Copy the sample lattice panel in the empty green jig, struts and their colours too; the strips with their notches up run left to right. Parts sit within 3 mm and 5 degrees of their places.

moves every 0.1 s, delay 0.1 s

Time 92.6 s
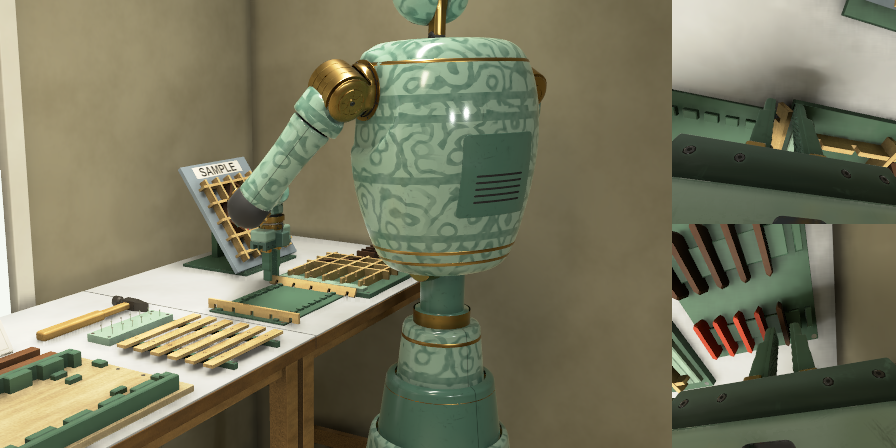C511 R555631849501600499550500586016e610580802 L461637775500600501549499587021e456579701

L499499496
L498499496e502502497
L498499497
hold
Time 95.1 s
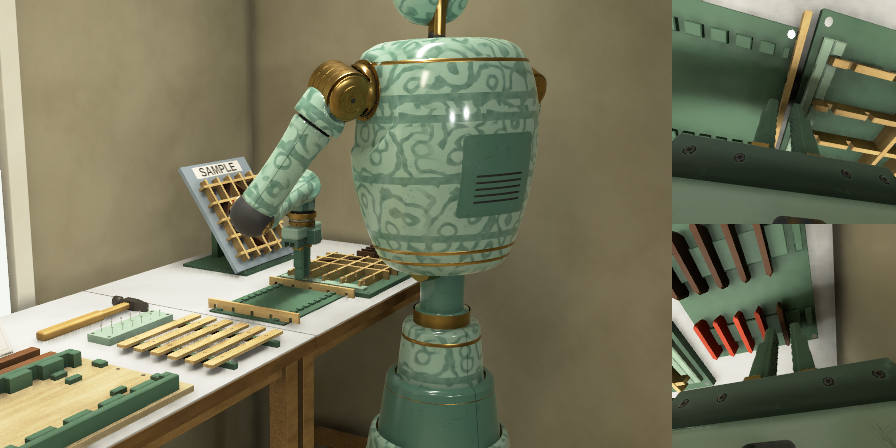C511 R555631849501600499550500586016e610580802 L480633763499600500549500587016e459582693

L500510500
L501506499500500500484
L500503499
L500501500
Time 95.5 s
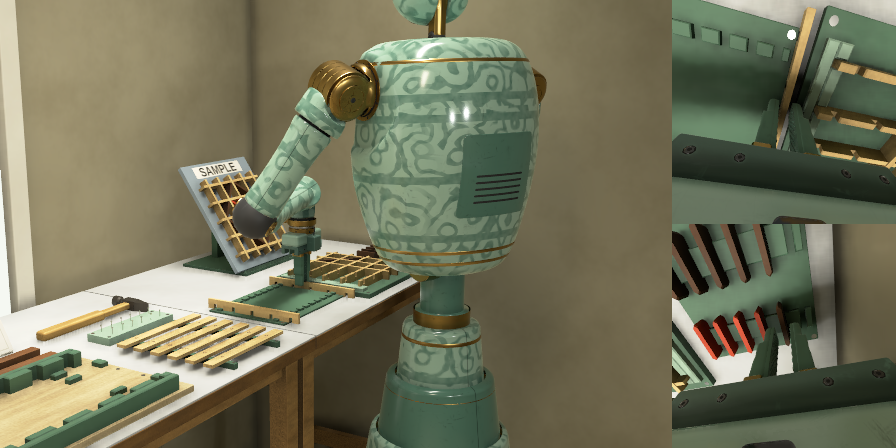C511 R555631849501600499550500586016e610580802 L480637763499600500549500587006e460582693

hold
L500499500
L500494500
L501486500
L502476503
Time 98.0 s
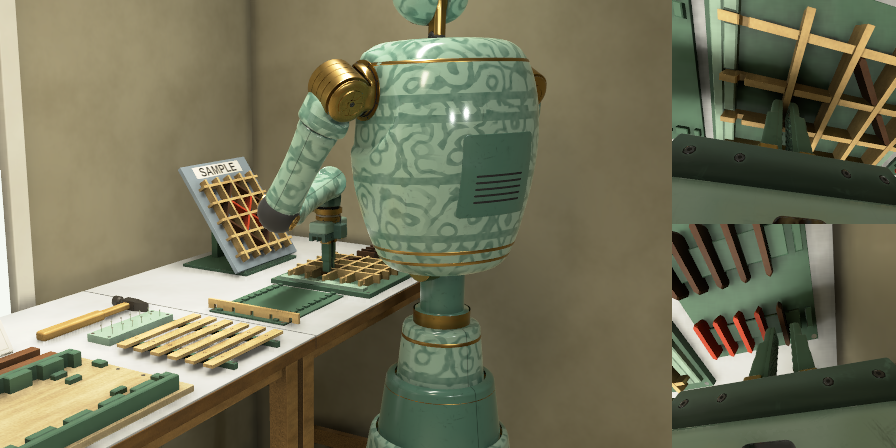C511 R555631849501600499550500586016e610580802 L496634783500600500550500587006e471584715

hold
hold
R500504500 L500501500500500500510
R500508500 L500499500500500500506
R500511499 L500493500
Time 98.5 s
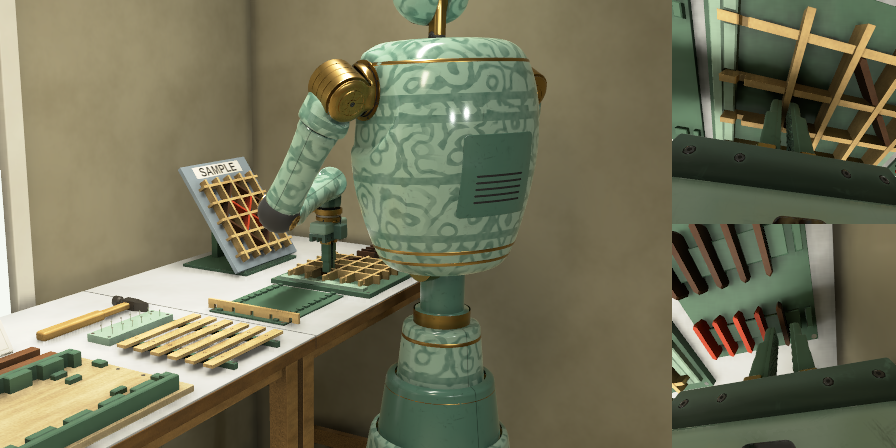C511 R555633849501600499550500586016e609580802 L496634784500600500550500587016e471584716

R500511499 L499487498
R500509500501500500500 L493485488
R500505500501500500484 L486486477500500500504
R500503499 L479491466e481499467
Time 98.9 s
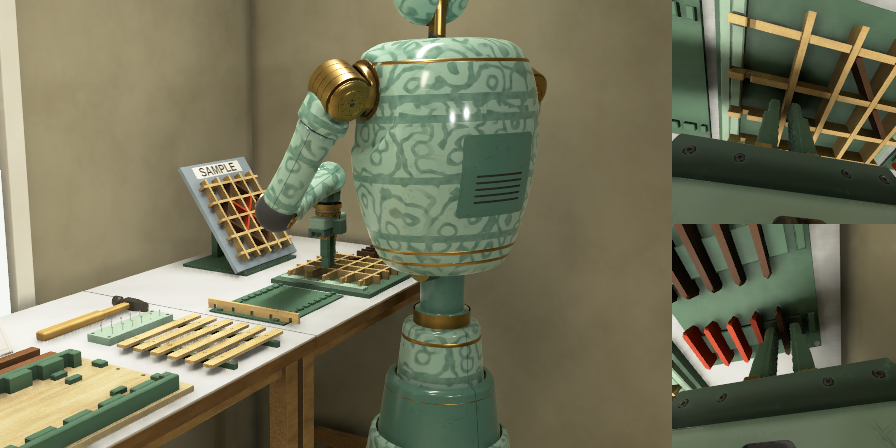C511 R555637849501600499550500586016e609581801 L494629780500600501550499587012e466583712

L475496459e479497458
L474499456e479494455
R500499500 L472500455
R501493500 L472501455
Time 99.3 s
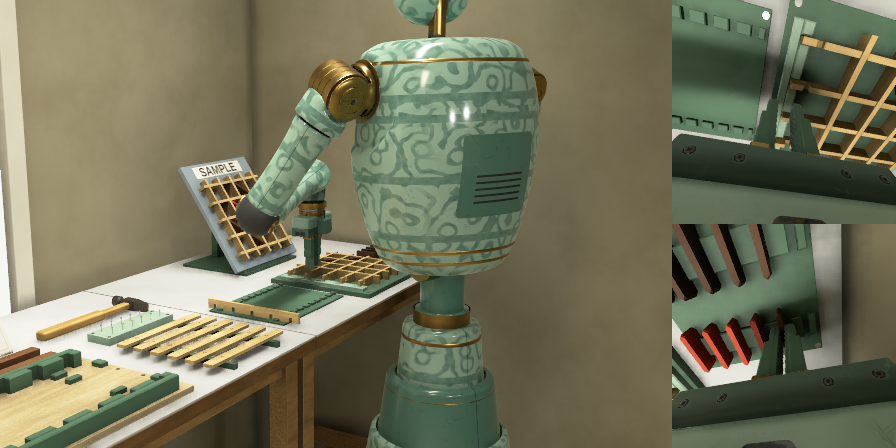C511 R555637849501600500550500586005e609581801 L484627763500600501550499587016e457581692

R500485499 L473500457
R495477495500502500500 L473500456
R488474489500504500500 L473500456
R475479480499508500500 L472500456e487469454
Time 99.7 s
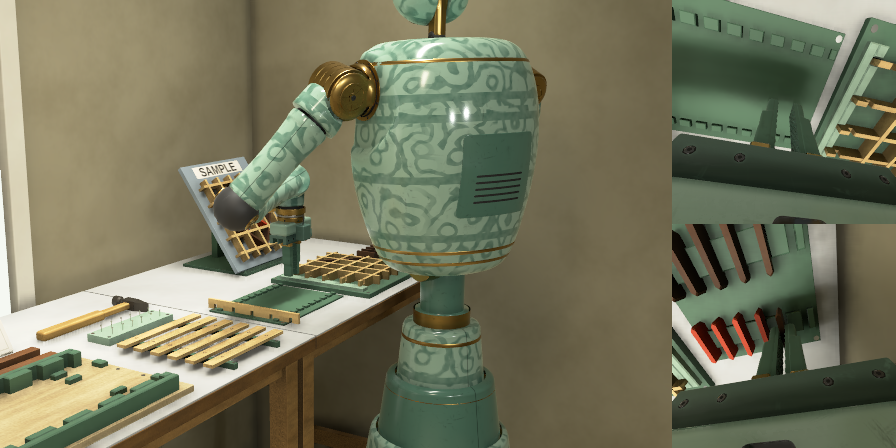C511 R554630847500600500552500585005e609580801 L472627744500600501550499586016e449571672

R465488471499512500500 L473500456
R460494467500513500500 L473500456
R459498466500514500500 L473500456
R459499466500514500500 L474501458
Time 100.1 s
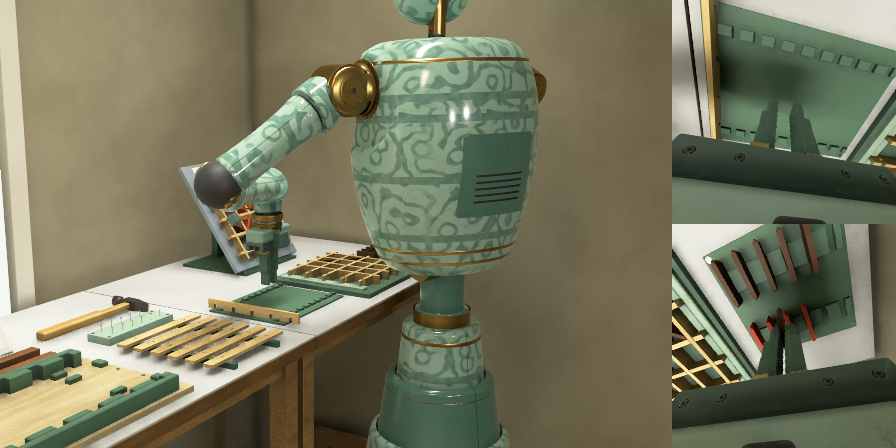C511 R539625835501600500566500575005e598583797 L460627725499600501550500586016e443552654

R460500466500513500500 L476503461
R460500466500513501500 L482506471
R460500467500514501500 L489508483
R460500467500514500500 L495505492
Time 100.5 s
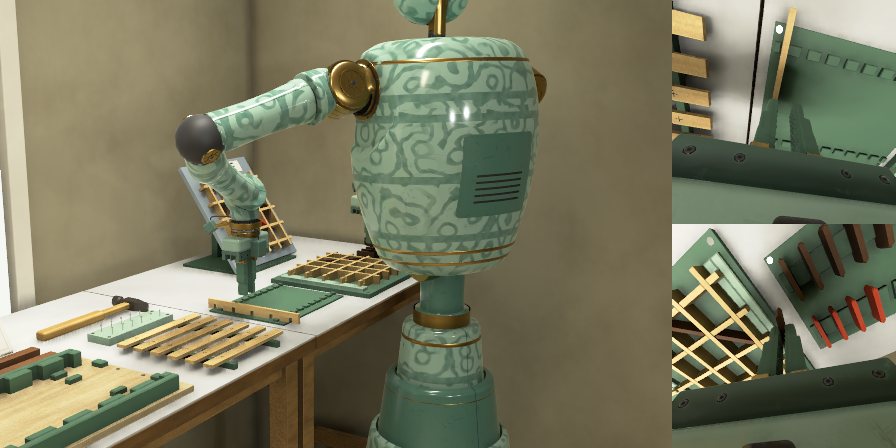C511 R521625820500600500580500560005e584584790 L451630711499600501551500586016e439536650

R460500467500514500500
R460499466500514501500
R460500466500513501500
R461500468500513501500
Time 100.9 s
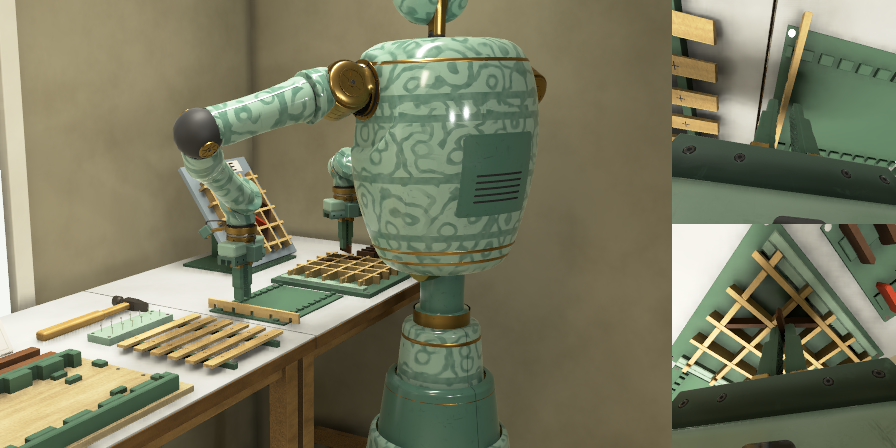C511 R503625806501600500591500542005e569581782 L450630710499600501551500586016e439535650

R465501471500512501500e474487494
R474505478500509501500e482488501
R485509488500505500500e490492503
R494506495e496496503
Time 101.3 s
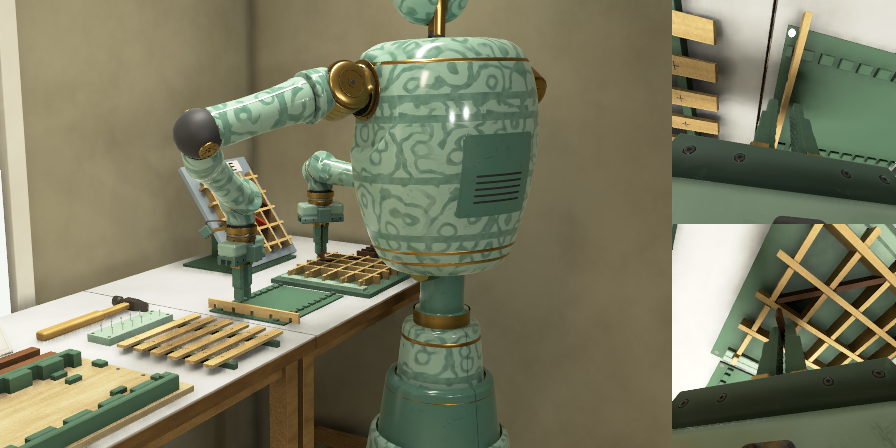C511 R490627795501600500596499527005e560576780 L450630710499600501551500586016e439535650

hold
R501500500500500501500
R501500500
hold
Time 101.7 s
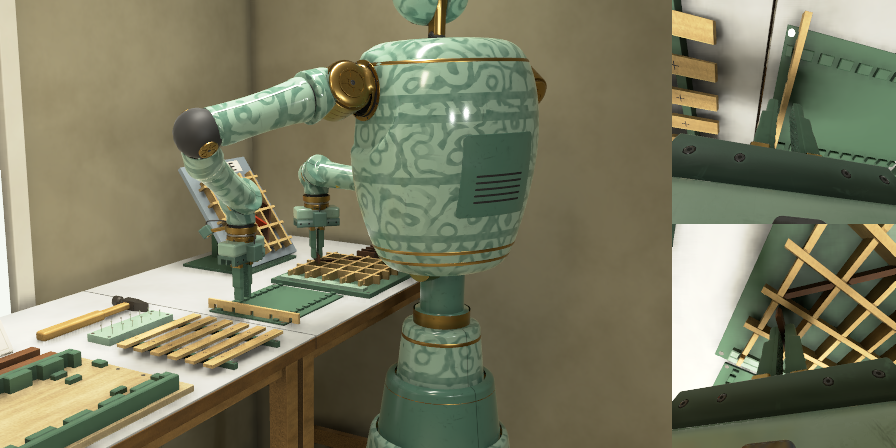C511 R489628794500600500597500526005e561576781 L450630710499600501551500586016e439535650

hold
R500502500
R500504501500501500500
R501506501
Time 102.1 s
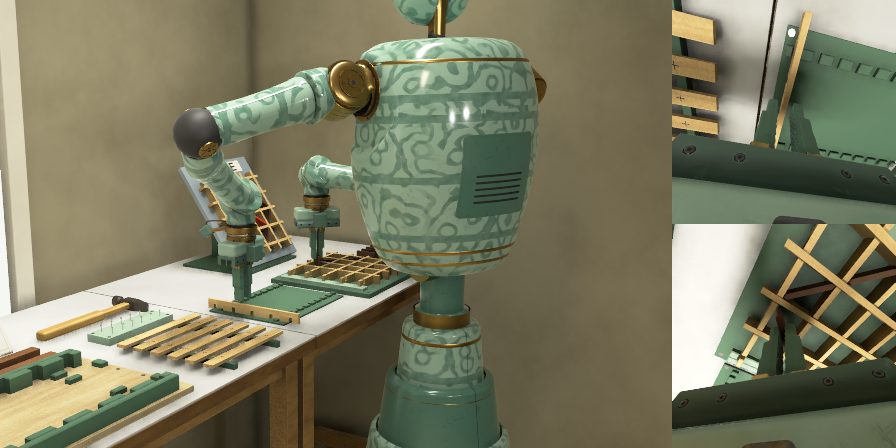C511 R489629794500600500597500526005e561576781 L450630710499600501551500586016e439535650

R501509500
R501511500
R500511500
R500509500
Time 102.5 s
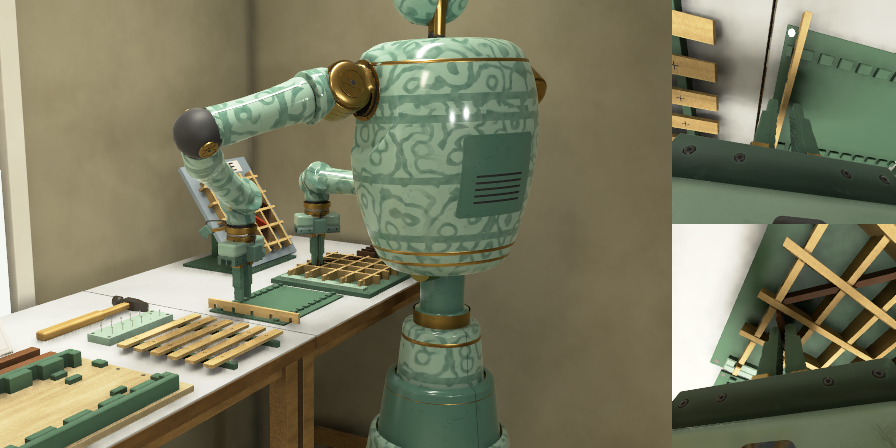C511 R489634794501600500597499525005e561576781 L450630710499600501551500586016e439535650

R500506500
hold
hold
R500500500500500500510 L500505501
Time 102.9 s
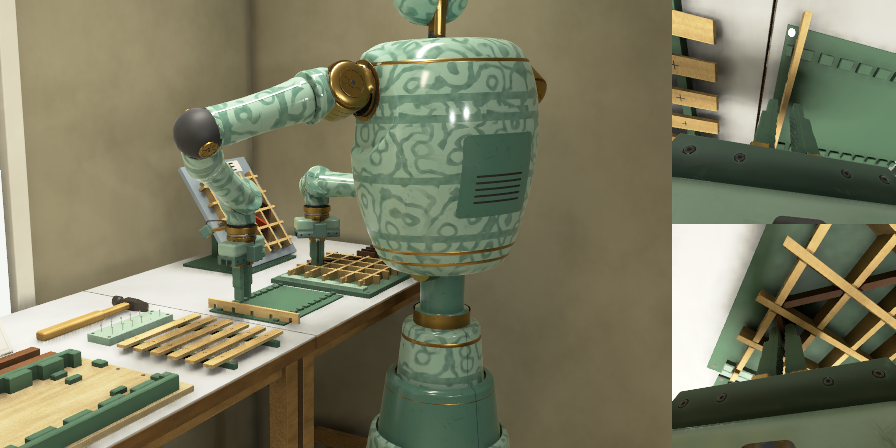C511 R489635794500600500597500525005e561576781 L450630710499600501551500586016e439535650

R500499499500500500507 L501509502500499500500
R500493499 L501511501
R501486500 L500512500
R503480504500499500500 L500510500
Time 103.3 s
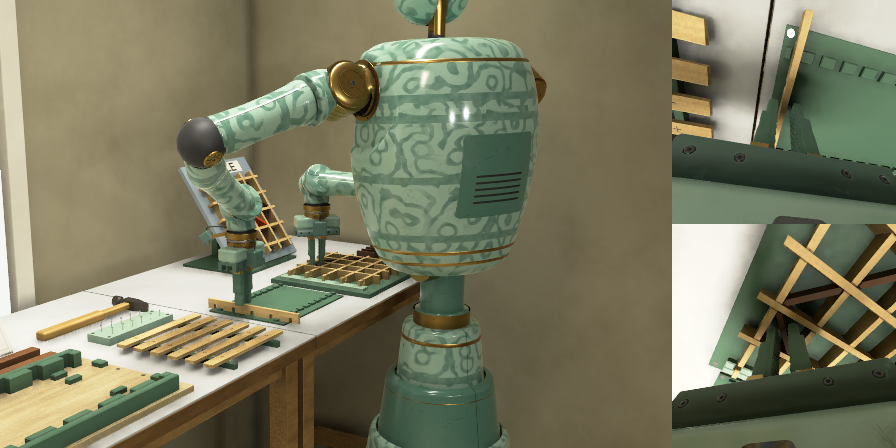C511 R489632794500600500597500525012e561576781 L450635710500600501550500587016e441541650

R506478509500497500504 L500506500500500500484
R516485521500493499500 L500503500
R525495534500488499500
R529499542500486500500
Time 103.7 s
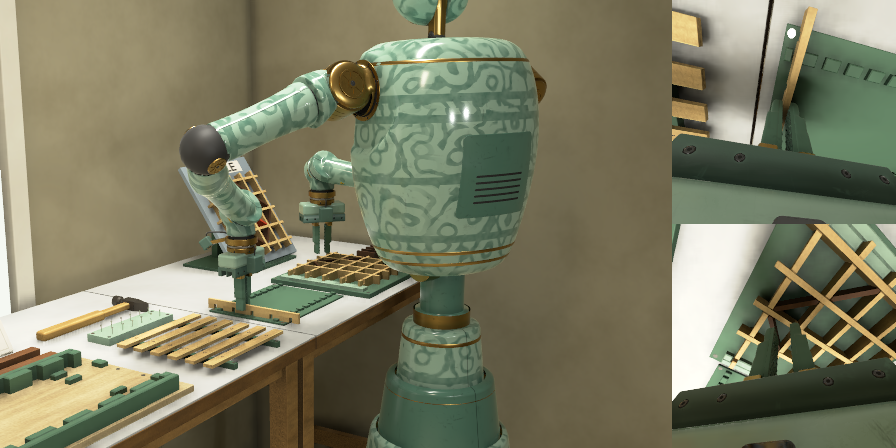C511 R496626803500600500594500535016e566577785 L450637710500600501550500587006e442543649

R529500542500486500500e525500527 L500499500
R530500542500486500500 L500493500
R530500542500486500500 L501486501
R530500541500486500500 L505478506
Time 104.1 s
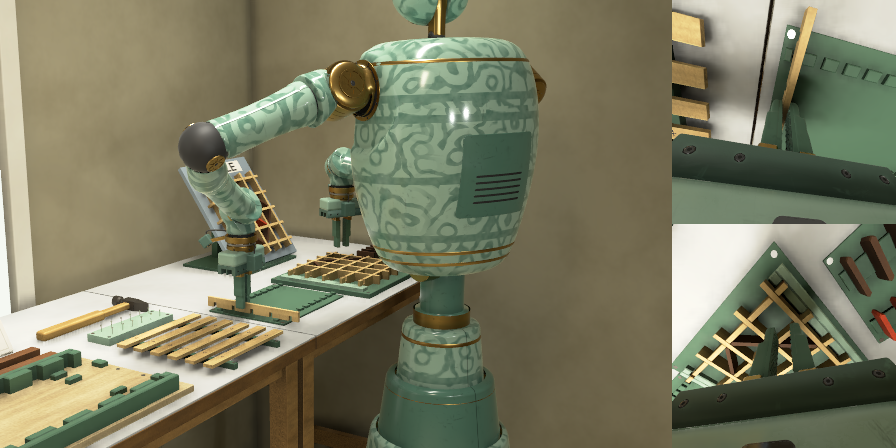C511 R508626821500600500584500555016e576577796 L450634710499600501550500587006e440540650

R529499541500486499500 L509474513
R529499541500486499500 L517479526
R530500541500486500500 L524488537
R530500542500486500500 L528495544
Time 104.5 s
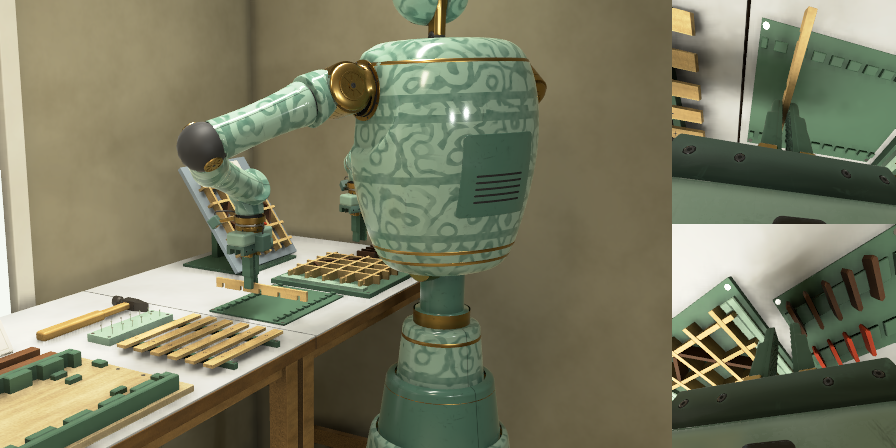C511 R521626839501600499570500571016e584574805 L457625721500600500550500587006e442548653

R529500541500486500500 L529498546
R527503539500486500500 L529499545
R525506535501488500500 L528499544
R518509525501491500500 L528499544
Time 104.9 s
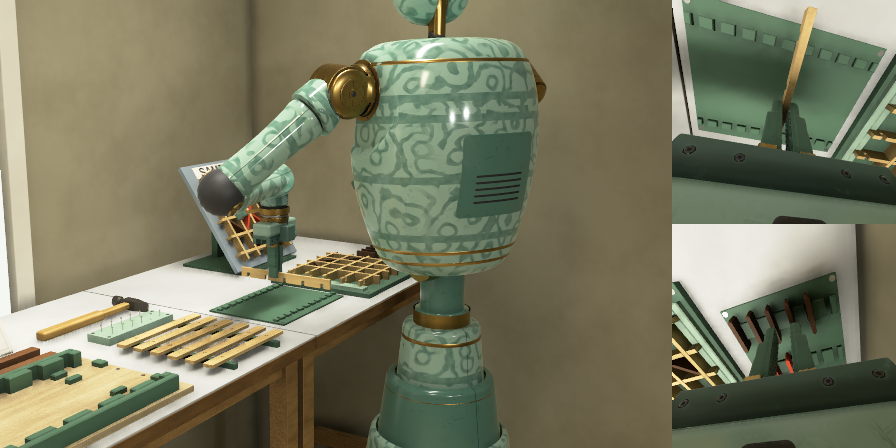C511 R533628856501600499555500584016e589569811 L469625740500600500549500587006e448569671

R510511514501495500500 L528500544e519529548
R505507506501498500500 L529500544e521525549
L529499543
R501501500 L527500542
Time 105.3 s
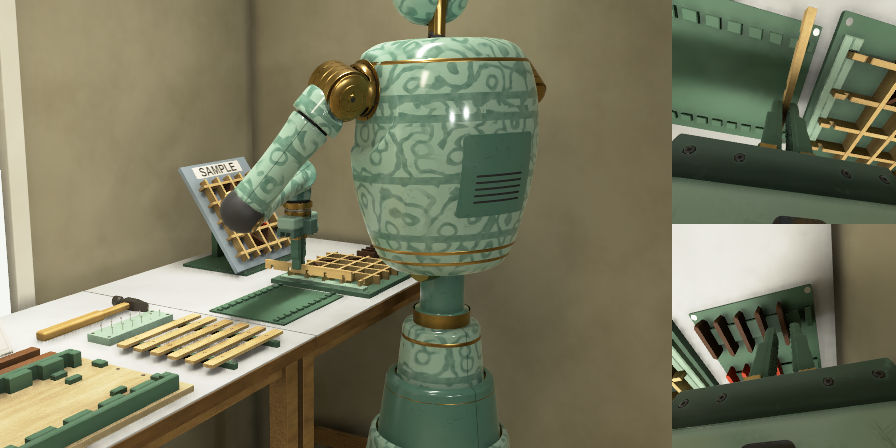C511 R536631860501600500550500586016e589568812 L482625760500600500549500587006e456580692

R500500500 L525502539501500500500
L518506528
L511509515
L505507506501500500500
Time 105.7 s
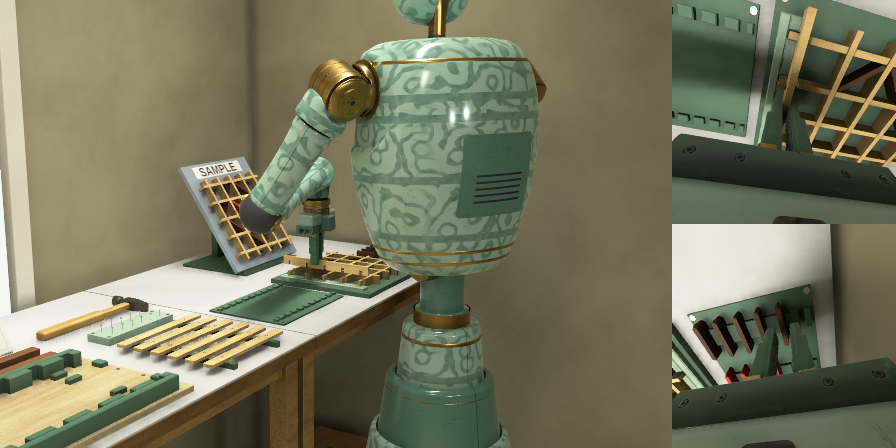C511 R536631860501600500550500586016e589568812 L490628772500600500549500587006e463583706

hold
hold
hold
L500501499
L500502500499500499500
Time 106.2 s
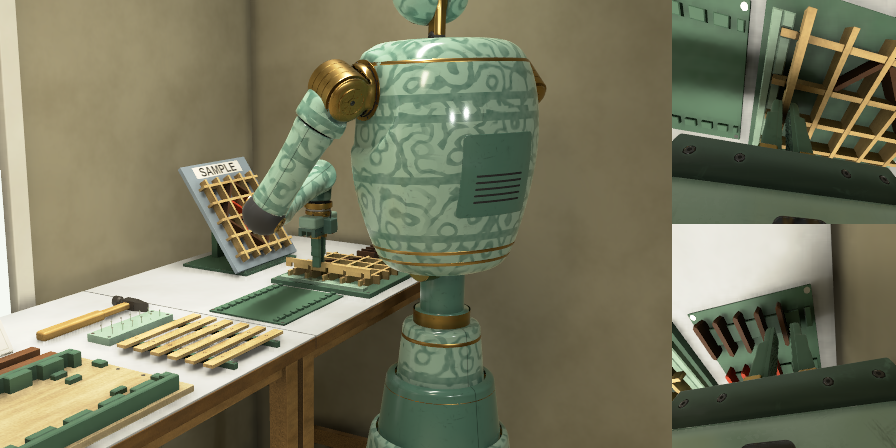C511 R536631860501600500550500586016e589568812 L490628773500600501549500587006e464583705

L500506500
L500509500500500500500
L500511499
L501511499
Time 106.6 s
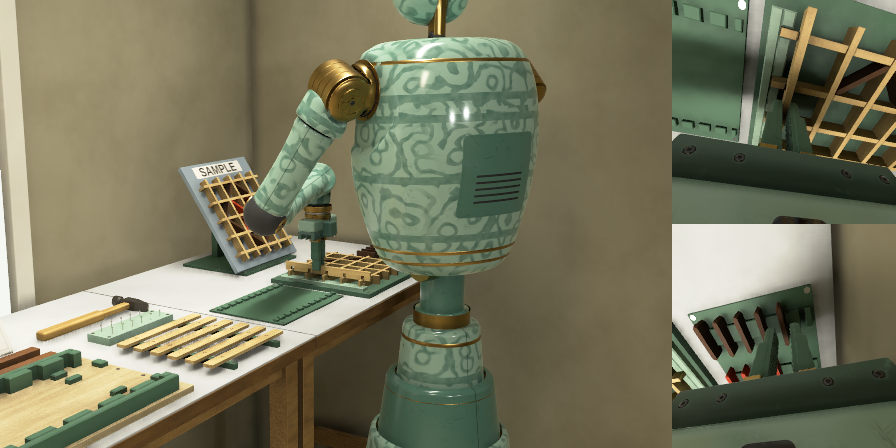C511 R535631860501600500550500586016e589568812 L490631773500600500549500587006e465584705

L500509499
L501506500
hold
hold
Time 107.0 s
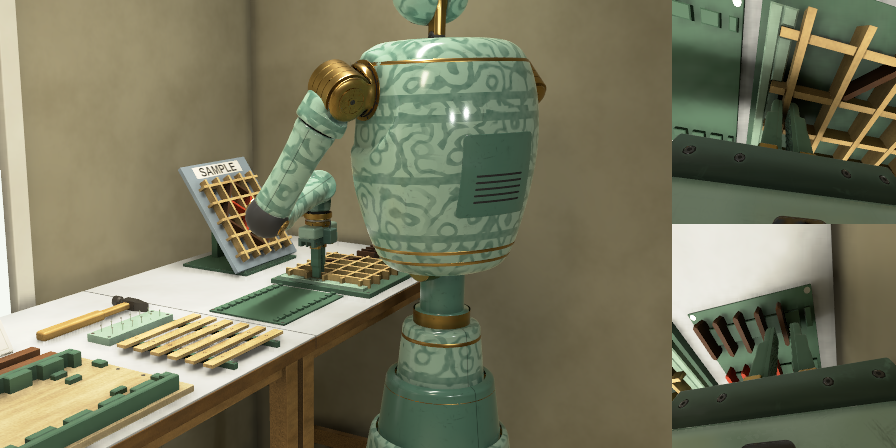C511 R535631860501600500550500586016e589568812 L490635773500600500549500587006e466584705

R501504499 L500500499500500500510
R501508499 L500498499500500500506
R500511499 L500493499
R500511499 L499486499
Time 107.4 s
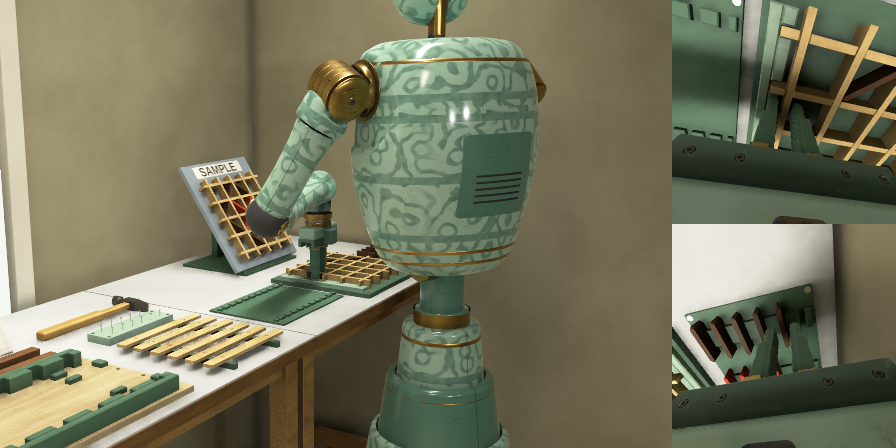C511 R536634860501600500550500586016e589568812 L490634773500600500550500587016e465584705

R500509499 L497477497
R500506500500500500484 L494470491e488493497
R500503500 L487469480e481490486
L479473469500500500540
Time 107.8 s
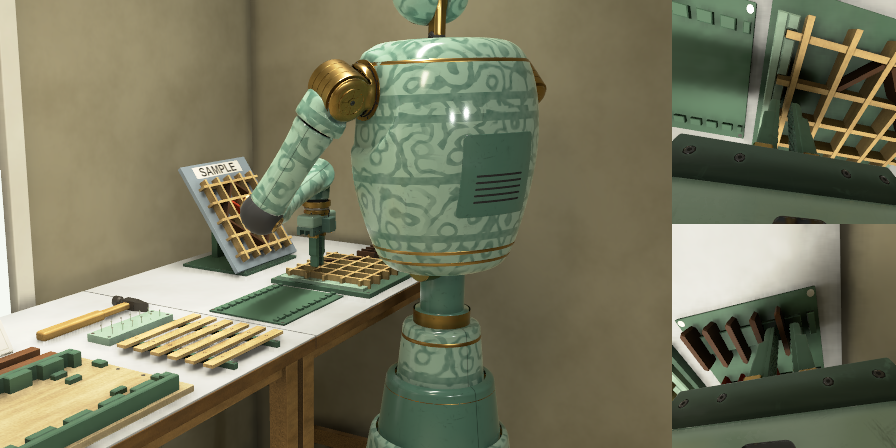C511 R536637860501600499550500586005e587568811 L488624770500600501550499587012e460581702

R500500499500500500500 L474479462499500500540
R500499499 L473486460499500500534
R500493500 L472491459e481482454
R500486499 L472494458e486481452
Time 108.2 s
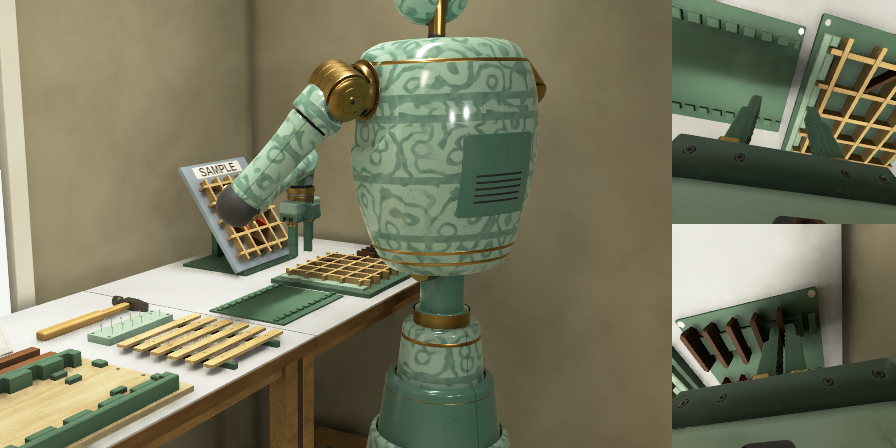C511 R536637860501600499550500586005e588568811 L477616754500600501550499587060e449573685

R498478494500501500500 L473496458e488476452
R494474488500503500500 L474497461e489473455
R487478475499507500500 L480498471e493477466
R481487462499510500500 L487499480
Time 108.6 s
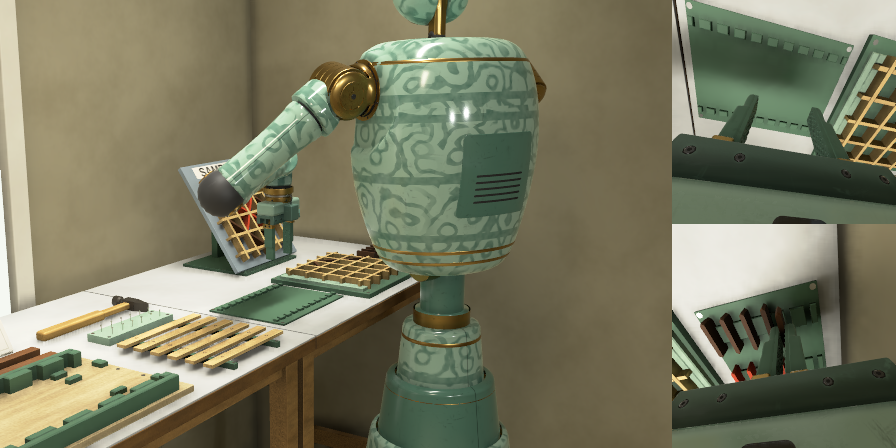C511 R534628856500600500553500585005e591570810 L466614737500600501550499587060e445563666

R478494456499512500500 L493500490
R477498454499513500500
R477500453500512500500
R477500454500512500500
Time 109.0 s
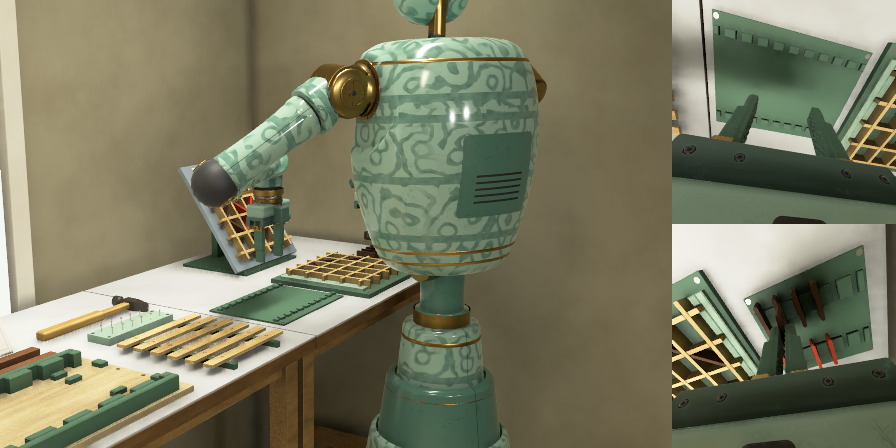C511 R525625840500600500566500575005e589575805 L463614733500600501550500587060e444560663

R477500454499512500500
R477500455499512499500
R477500454500512499500
R477500454500512500500
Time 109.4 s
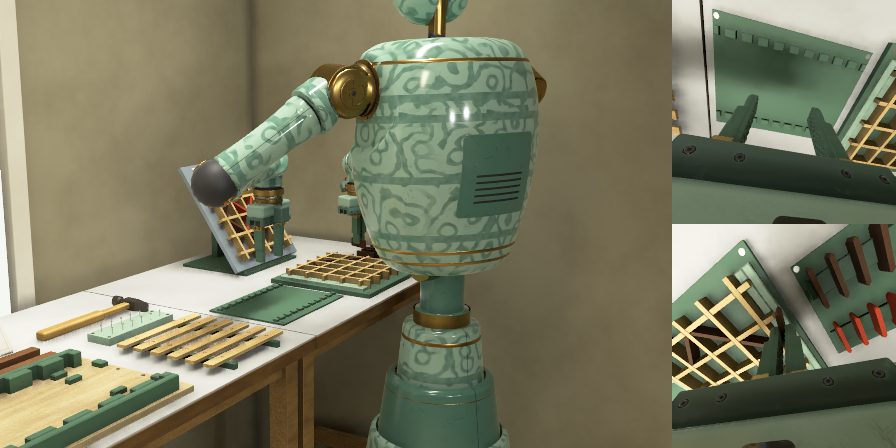C511 R515625820500600500578500562005e583580796 L463614733499600501550500587060e444560663

R477500455500512501500
R477499454499512500500
R477499454499512500500
R478500456500512500500
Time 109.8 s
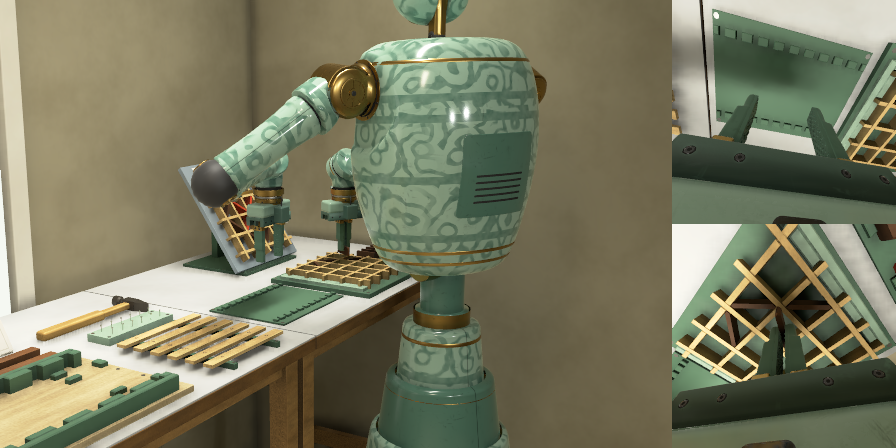C511 R504625798501600499590500544005e573583782 L463614733499600500550500587060e444560663

R479501457500512500500e483499478
R480502460500511501500e485495490
R486506472500507501500e490494502
R492508484500504500500e495495507
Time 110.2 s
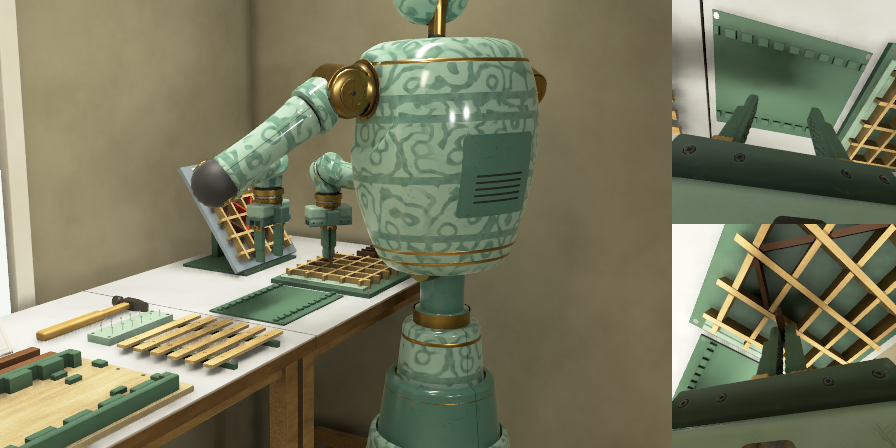C511 R495626780500600500596500529005e567581777 L463614733499600501550500587060e444560663

R497506493499502500500
hold
hold
hold
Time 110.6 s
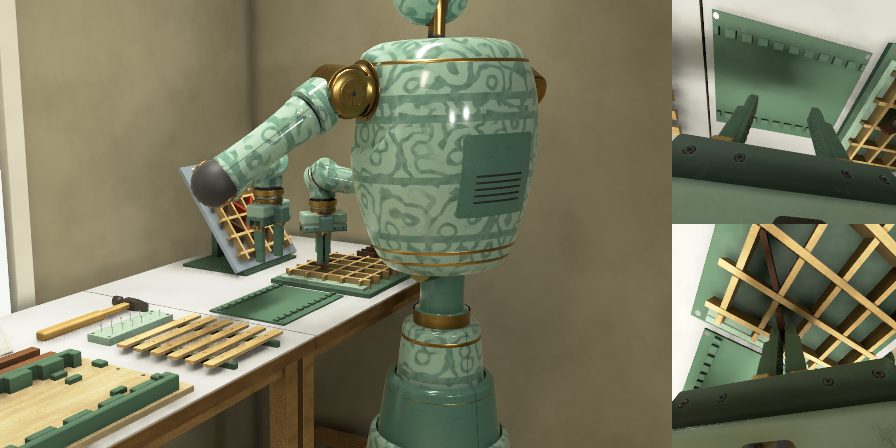C511 R494628777500600500596500526005e566581778 L463614733500600501550500587060e444561663

hold
R501502501
R502505501501500500500
R501508500
R501509500
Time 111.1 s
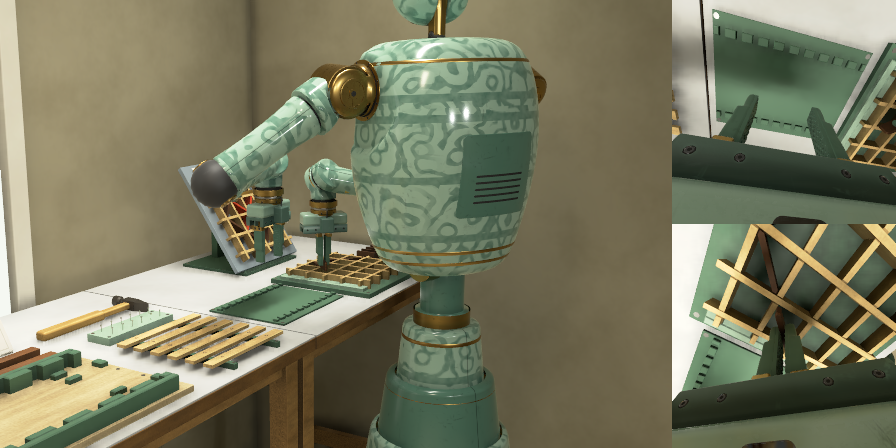C511 R494630777500600500596499526005e566581778 L463614733499600501550500587060e444561663

R500510500
R500511500
R500510500
R500506500
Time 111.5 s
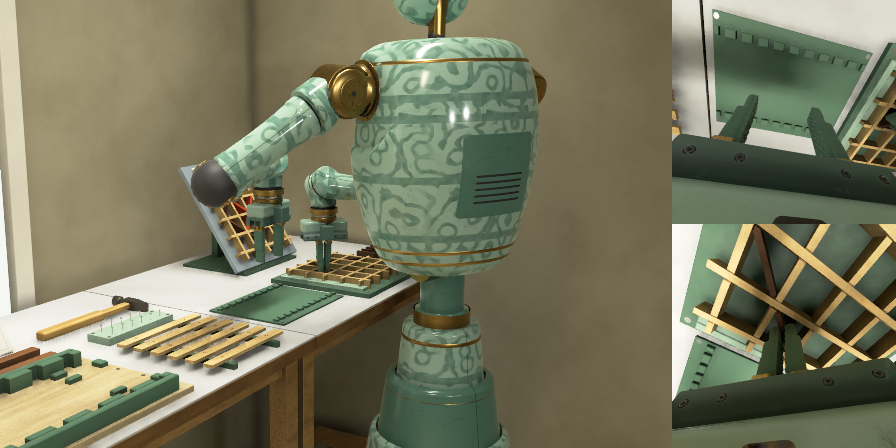C511 R494634777501600500596499526005e566581778 L463614733499600501550500587060e444561663

R501503500
hold
hold
R501501500500500500510
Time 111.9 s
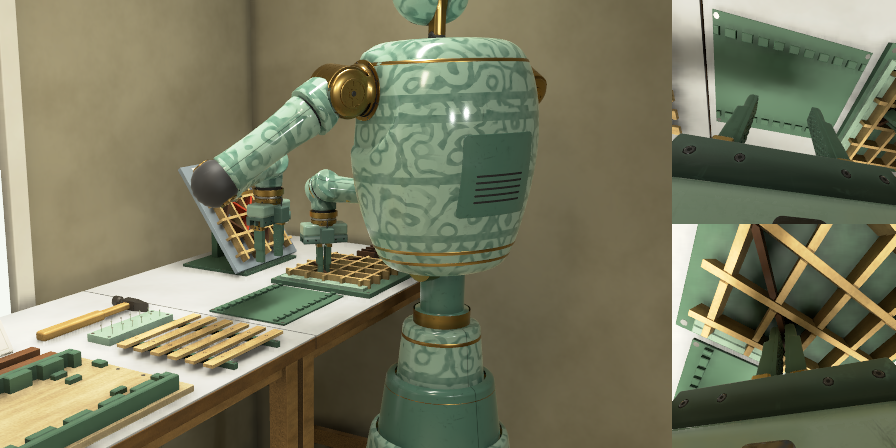C511 R494635777500600500596500526005e567581778 L463614733499600501550500587060e444561663

R501499500500500500507
R501493500
R501485501
R504479505500499500500
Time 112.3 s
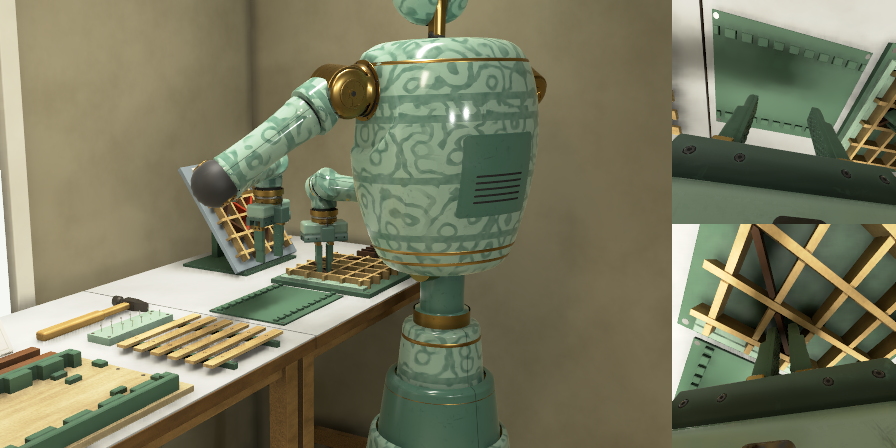C511 R494632777500600500596500526012e567581778 L463614733500600501550500587060e444561663

R510478511500496500504
R521486523500492500500
R531495535500488500500e528504524
R536499541500487499500e533502528
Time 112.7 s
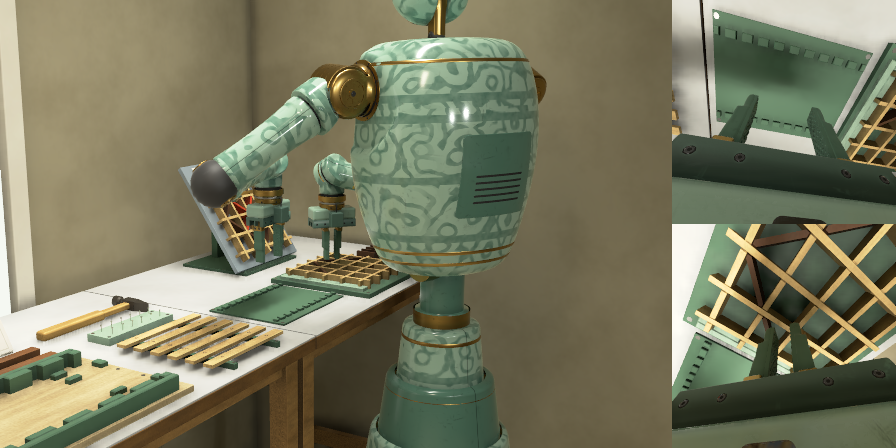C511 R502626787500600500593500537016e575583784 L463614733500600501550500587060e444560663

R537500542500486499500
R536500541500486500500
R535500540500486500500
R536500540500486499500
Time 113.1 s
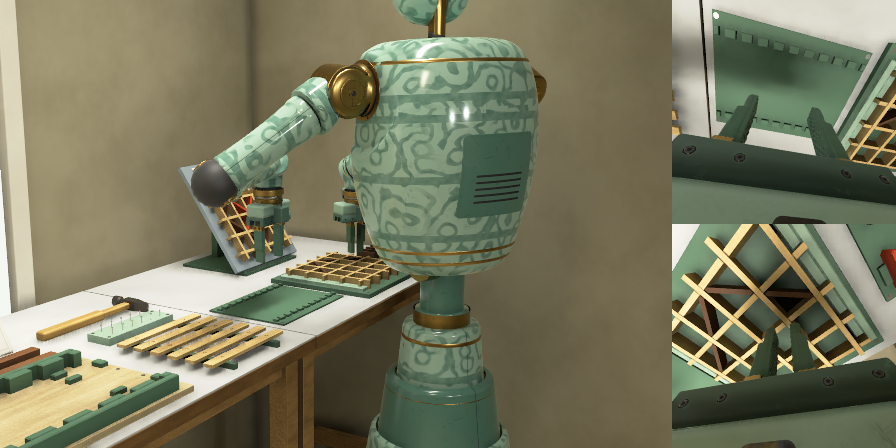C511 R518626805500600500583500556016e590583795 L463614733500600501550500587060e444560663

R536500540500487499500
R536500541500487500500
R536500540500486500500
R537499541501486499500
